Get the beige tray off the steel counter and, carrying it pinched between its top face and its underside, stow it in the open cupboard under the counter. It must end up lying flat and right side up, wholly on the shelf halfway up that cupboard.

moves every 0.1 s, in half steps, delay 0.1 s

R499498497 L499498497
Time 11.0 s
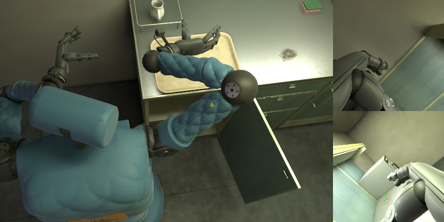C567 R538691412531515594595497469096t517487622i529606624m506607625r482607621e554659334 L439705402582512557556510418096t517513622i529394624m506393625r482393621e358753371

R501500498504500506500t500506502i499494501m500494500r501494500
R503502499508498515500t500511502i499489501m500488500r501488500
R506506501513498524500t500512501i499489501m500488500r501488500
R508508502515498528500t500512500i499488500m500488500r501489500
R507510504516498530500t500510500i499488500m500488500r501488500
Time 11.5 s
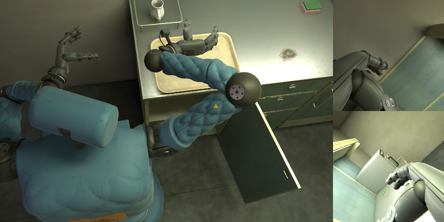C567 R540693413528511595594515471077t517500624i528593625m506594625r483594621e559663334 L439705402582512557556510418096t517513622i529394624m506393625r482393621e358753371

R507510504516500530500t500511500i499489500m500488500r501488500
R507512504516500530500t500513500i499489500m500488500r501488500e522522500
R507512504514500530500t500511500i499488500m500488500r501488500e515512492
R508510502514500530500t500510500i499488500m500488500r501488500e515512492
R508512502516502530500t500509500i499495500m500490500r501493500e521522497
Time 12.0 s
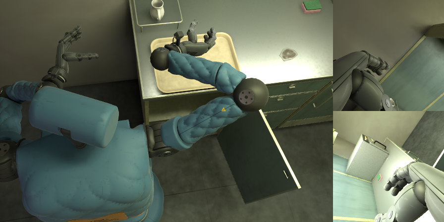C567 R542697415525505597585546475041t517517624i526574625m506575625r485575621e566668333 L439705402582512557556510418096t517513622i529394624m506393625r482393621e358753371

R510514503514502530500t500509500i499494500m500495500r500495500
R510514503513504531500t500502499i500496499r500497500
R508510502513504529500t501515496i499487497m500494498
R506508501509502522500t500502500i500498500m500499500
R504504500506502514500t501512498i500495499m500497499
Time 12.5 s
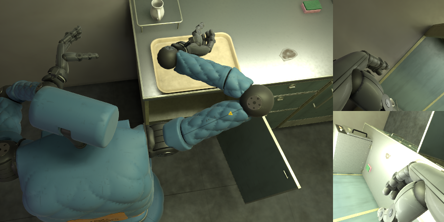C567 R545701416527500596569570480018t518530622i525563623m506566624r485569621e572677333 L439705402582512557556510418096t517513622i529394624m506393625r482393621e358753371

Rt499495502i500505502m500502501
Ri500504501
hold
hold
Rt500499500
hold
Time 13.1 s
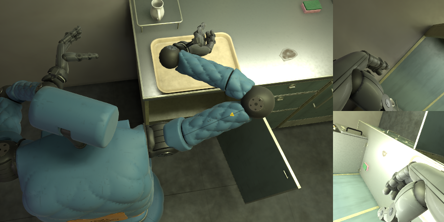C567 R545701416528500596567572480026t517526624i525568625m506568625r485569621e573677333 L439705402582512557556510418096t517513622i529394624m506393625r482393621e358753371

R496494494
hold
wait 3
R496500498501500503500
R497504501503500508500
R498512504505500516500
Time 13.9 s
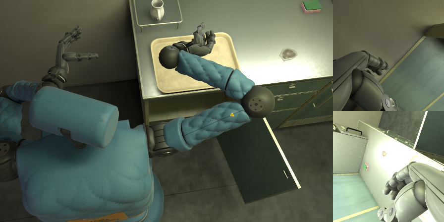C567 R545701416528500596566573481026t517526624i525568625m506568625r485569621e573678333 L439705402582512557556510418096t517513622i529394624m506393625r482393621e358753371

R496518507508502524500
R496524509510502530500e516532517
R495532511511504537500e522544518
R496538512512506544500e523552516
R496542512512508548500e524558514
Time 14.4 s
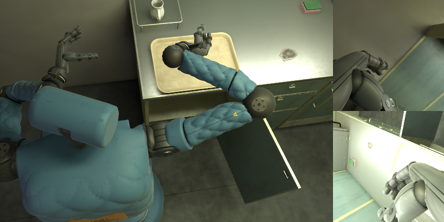C567 R545709419531500595542590486026t517526624i525568625m506568625r485569621e578688337 L439705402582513557556510418096t517513622i529394624m506393625r482393621e358753371

R496548512513510555500e524570514
R495552511512514562500e523576512
R496556509512520566500e520580510
R496560507512524571500
R500562504510526574500
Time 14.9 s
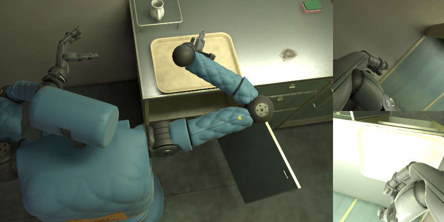C567 R544724423542511590484599496026t517526624i525568625m506568625r485569621e585710339 L439705402582512557556510418096t517513622i529394624m506393625r482393621e358753371

R499564502507530575500
R500564500504536578500e505596485
R502564496503538580500e500596473
R504564491501542579500e495594466
R506564487499544578500e486594462
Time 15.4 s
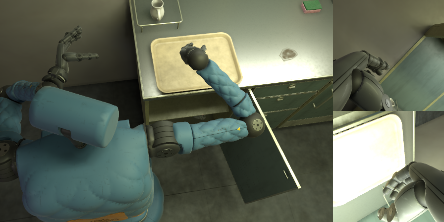C567 R545744423550543575422561517026t517526624i525568625m506568625r485569621e585738333 L439705402582512557556510418096t517513622i529394624m506393625r482393621e358753371

R507562486498546575500e481588457
R510558485497546572500e477580453
R513556482494546571500e473576451
R515552479493546568500e470570449
R516548477495544564500e466562447
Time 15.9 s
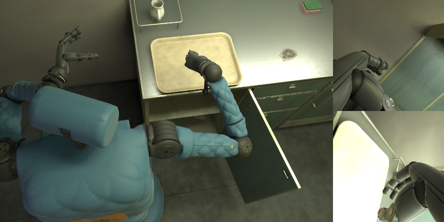C567 R548763419535578552416501555026t517525624i525568625m506568625r485569621e578761319 L439705402582512557556510417096t517513622i529394624m506393625r482393621e358753371

R518544478496542558500e465554449
R519542476494540553500e464546451
R517538475494538548500e465538454
R517532475495534542500e467532459
R518528478496530536500e470526465
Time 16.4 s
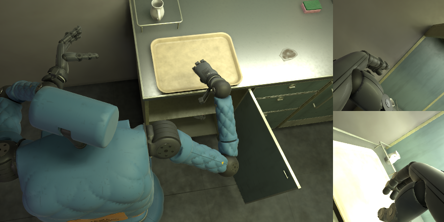C567 R553776412507592539453469582026t517525624i525568625m506568625r485569621e568774305 L439705402582512557556510418096t517513622i529394624m506393625r482393621e358753371

R514522480496526530500e475520470
R511516483498520521500e480514477
R507512486499514515500e486510484
R505506489499510511500e491506491
R503500495
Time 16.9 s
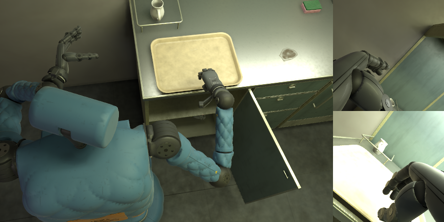C567 R556782408493593537479463590026t517525624i525568625m506568625r485569621e563778299 L439705402582512557556510418096t517513622i529394624m506393625r482393621e358753371

hold
R496496498500500500500
R496496498
hold
hold
R502516496498500499500
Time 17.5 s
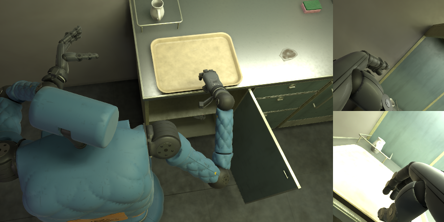C567 R556782407492593537480463591026t517525624i525568625m506568625r485569621e563778299 L439705402582512557556510418096t517513622i529394624m506393625r482393621e358753371

R505534494496500498500
R503540495496500498500
R499534497495500497500
R499526502494500499500
R498518508
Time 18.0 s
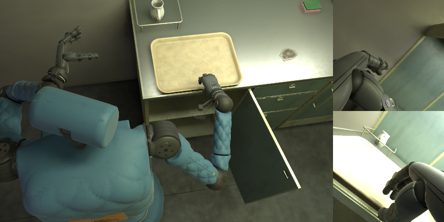C567 R557792407493594532480467592026t517525624i525568625m506568625r485569621e561779298 L439705402582512557556510418096t517513622i529394624m506393625r482393621e358753371

R497510510496500498500
R496504509496500498500
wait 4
R498498499
R497498501
hold
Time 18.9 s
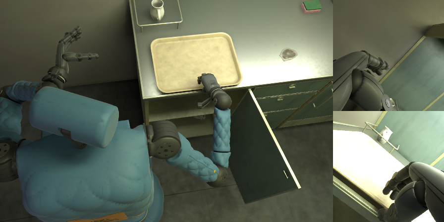C567 R557794409494595530480469593028t516524624i525568625m506568625r485569621e562780300 L439705402582512557556510418096t517513622i529394624m506393625r482393621e358753371

hold
Rt501502499
Rt501503499
Ri500496500m500497500r500497500
Rt500501500i499494500m500495500r500495500
Ri499494500m500495500r500495500
Ri499494500m500495500r500494500
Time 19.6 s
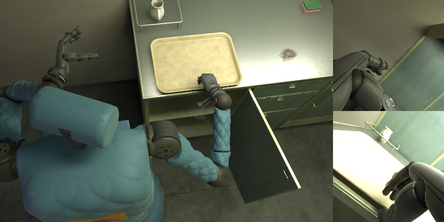C567 R556794410494595530480469593024t516524623i525564625m506565625r486565621e562780301 L439705402582512557556510418096t517513622i529394624m506393625r482393621e358753371

Ri499494500m500495500r500494500
Ri499494500m500495500r501494500
Ri499493500m500495500r501494500
Ri499493499m500495500r501494500
Rm500495500r501494500
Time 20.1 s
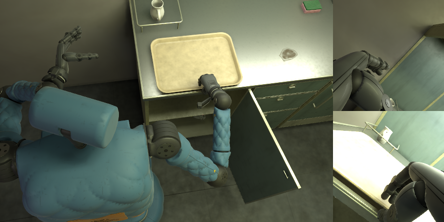C567 R556794410494595530480469593017t516523624i524555625m506558625r487557621e562780301 L439705402582512557556510418096t517513622i529394624m506393625r482393621e358753371

Rm500494500
Rt501508499i500497499m500499499r500494500
Rt502520495i499491496m500497497
Rt504533489i499485493m500495496
Rt505540483i499482490m500492495r500499499
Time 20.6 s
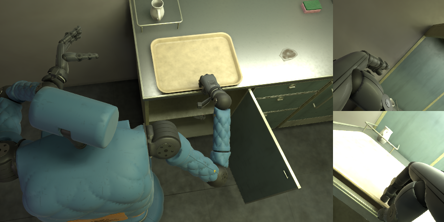C567 R557794409494595530480470593008t516526623i524548623m506552623r487549622e562780300 L439705402582512557556510418096t517513622i529394624m506393625r482393621e358753371

Rm500494497
Rt505539482i499483492m500494498r500499500
R497492505
R498482495509498500500
R501478480514498503500t505537483i498481489e485500468
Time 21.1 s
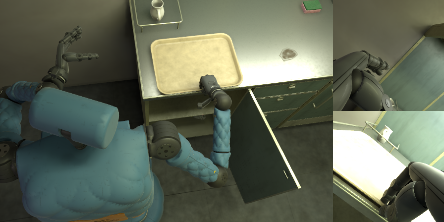C567 R557794409493595531480469593000t516531623i523545623m506546621r487547621e561780299 L439705402582512557556510418096t517513622i529394624m506393625r482393621e358753371

R504478462522498504500t505536483m500495497
R504482451527498504500
R506490447529500505500
R507498450530500506500
R509504451530500506500t506534484i498479488m500494496
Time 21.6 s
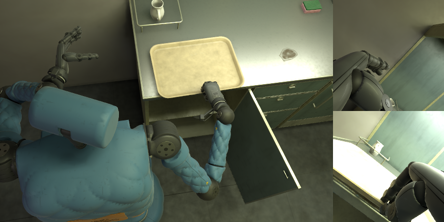C567 R558790399488585552482447583000t516532623i523546623m506547621r487547621e547783283 L439705402582512557556510418096t517513622i529394624m506393625r482393621e358753370

R509506451527500504500r500494497
R506506456522500504500
R504506464516498504500
R502502479509498500500
R499500493503500499500
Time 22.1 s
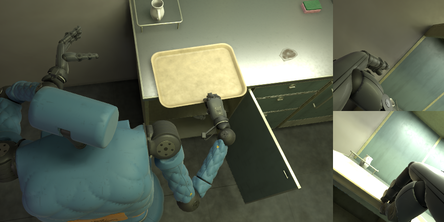C567 R560792389484571569485430569000t516533623i523546623m506547621r487547621e532787278 L439705402582512557556510418096t517513622i529394624m506393625r482393621e358753370

Ri498478487m500492495r500496498
hold
R499496497
hold
hold
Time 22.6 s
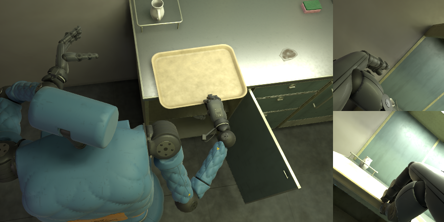C567 R560792389485571569485429569000t516533623i523546623m506547621r487547621e532787278 L439705402582512557556510418096t517513622i529394624m506393625r482393621e358753370

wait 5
Rt506532486r500497498
Rt503516495i499489495m500496497r500499499
Rt499500500i500501500m500501500r500501500
Rt500499500
Rt500499500i500502500m500502500r500501500
Rt500499500m500502500r500502500
Rt500497500i500503500m500503500r500504500
Rt500492500i501515501m500513502r499513500
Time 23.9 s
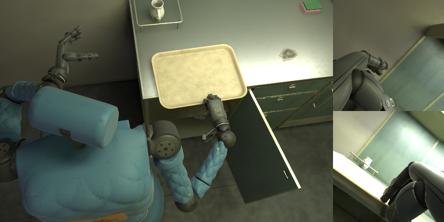C567 R560792389485571569485429569003t516530623i524549624m506550622r487549621e532787278 L439705402582512557556510418096t517513622i529394624m506393625r482393621e358753370

Rt501487500i502521501m500518502r498517500
Rt501492500m500517502r498519500
Rt500497500i501510500m500511501r499512500
Rt500503501
hold
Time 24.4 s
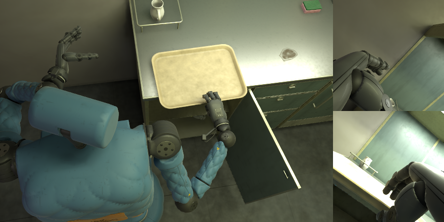C567 R560792389485571569485429569034t517520623i526570625m506570624r485570621e532787278 L439705402582512557556510418096t517513622i529394624m506393625r482393621e358753370

R497506501508500502500t500502500i500501500
R496520504520502505500
R494524508529504505500
R492522512533504505500
R491516513537502507500
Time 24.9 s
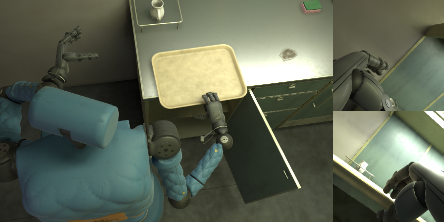C567 R559796391484558580488419557033t517522623i526571625m506571624r485571621e521794285 L439705402582512557556510418096t517513622i529394624m506393625r482393621e358753370

R493508514537500507500
R492504516535500506500e480518544
R493502519535500506500e492514538
R493502519532500507500e500512536
R494502517527500504500e501510534
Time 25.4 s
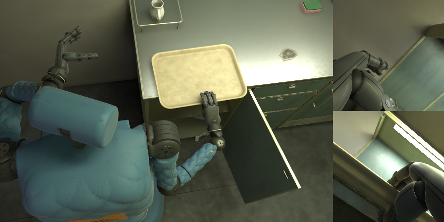C567 R557798396481526595495403526033t517522623i526571625m506571624r485571621e515800297 L439705402582512557556510418096t517513622i529394624m506393625r482393621e358753371

R496500509517500502500
R498498504
hold
R499498497500500500500
hold
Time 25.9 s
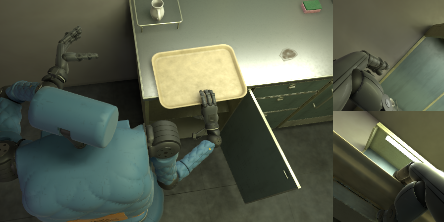C567 R557798399481516597497401515033t517522623i526571625m506571624r485571621e515801301 L439705402582512557556510418096t517513622i529394624m506393625r482393621e358753371

hold
hold
Rt500503500i500497500m500497500r500496500
Rt500504500i500495500m500496500r500495500
Rt500504500m500496500r500495500
Rt500504500i500495500m500496500r500495500
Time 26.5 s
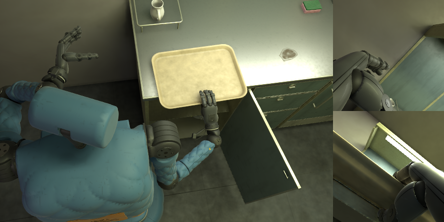C567 R557798398481516597497401515026t517525623i525567625m506568624r486567621e515801301 L439705402582512557556510418096t517513622i529394624m506393625r482393621e358753371

Rt500504500i500495500m500496500r500495500
Ri500495500m500496500r500495500
Rt500503500i499495500m500496500r500495500
Rt500504500i499495500m500496500r500495500
Rt500504500i499495500m500496500r500495500
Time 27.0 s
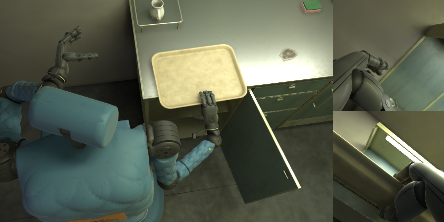C567 R557798398481516597497401515014t517530623i525560625m506562624r486559621e515801301 L439705402582512557556510418096t517513622i529394624m506393625r482393621e358753371

Rt500504500i499494500m500495500r500495500
Rt500504500i499494500m500495500r500495500
Rt500504500i499494499m500495500r500495500
Rt500504500m500495500
Rt500499500i500499500m500495500
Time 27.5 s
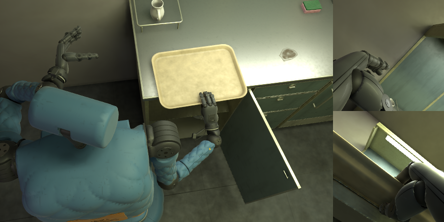C567 R557798398481516597497401515003t517535624i524553625m506555624r487553621e515801301 L439705402582512557556510418096t517513622i529394624m506393625r482393621e358753371

Rt501509497i500494498m500499499r500498499
Rt503524490i499486494m500496497r500496498
Rt505536482i498479490m500493495r500494497
Rt505536481i498478489m500491495
R499496497t506536481
Ri498478488
R499494497502500501500
R498484495512500504500
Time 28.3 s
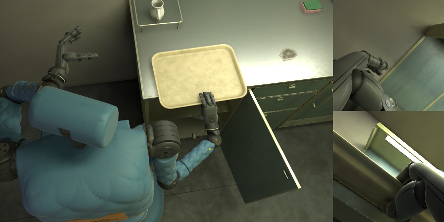C567 R557798398481515597497401515000t516537623i524551624m506552623r487552621e515801301 L439705402582512557556510418096t517513622i529394624m506393625r482393621e358753371

R499472488522500504500e498502508
R500464473524500505500e501498494
R504462455522502504500e505492476
R508476430519502503500e507486454
R512492414513504502500e508480439
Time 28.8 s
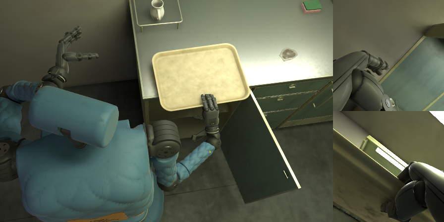C567 R558791389482497598501400497000t516536623i524550624m506551623r487551621e515799295 L439705402582512556556510417096t517513622i529394624m506393625r482393621e358753370

R510498418i498480490m500494497e507478441
R508498435504502500500e511480452
R502498465e508488475
R499496488
R498494499
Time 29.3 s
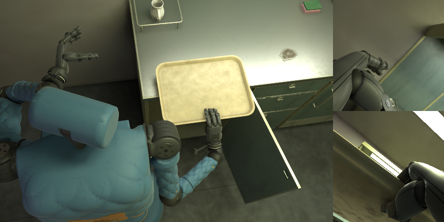C567 R560791375484496599501400496000t516536623i524550624m506551623r487551621e517794284 L439705402582512557556510418096t517513622i529394624m506393625r482393621e358753370

R498494499506500501500
R498494499
hold
R500498491507500499500
R504510462511500501500
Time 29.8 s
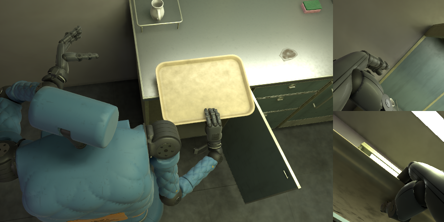C567 R560791375484494599501400495000t516536623i524550624m506551623r487551621e517795284 L439705402582512557556510418096t517513622i529394624m506393625r482393621e358753370

R509520433513500502500
R511526416511500501500
R511528411511500501500
R512526410t507537480i498479489
R512522412506500501500
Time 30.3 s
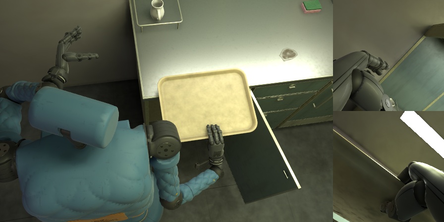C567 R564799353485488598502401488000t516536623i524550624m506551623r487551621e518792279 L439705402582512557556510418096t517513622i529394624m506393625r482393621e358753370

R512518419504500500500
R510514427503500499500e507488486
R508512435498500499500e506490487
R506510443494500499500e507486481
R506508456486500497500e504478473
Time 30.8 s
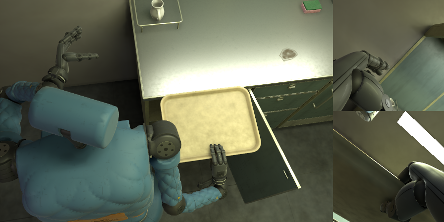C567 R567804334485492599501400492000t516536623i524550624m506551623r487551621e521788274 L439705402582512557556510418096t517513622i529394624m506393625r482393621e358753370

R502508474478500496500e501478471
R497512501476500495500e495484479
R493512528479500496500e494492490
R491510549489498499500e495504506
R488510564497500501500e496516518
